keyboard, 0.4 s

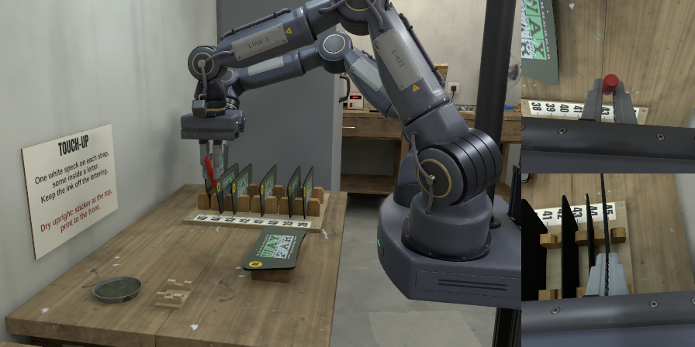R -115 262 1304, -13 78 -61, -98 0 20, 2. L -104 244 990, 0 100 0, -98 0 21, 12. Base. Camera 415, 0 24 97, 100 1 0

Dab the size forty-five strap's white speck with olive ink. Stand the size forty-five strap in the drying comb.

R> d1 f28 e1 x2 L> d22 f17 s41 i3 e1 x11
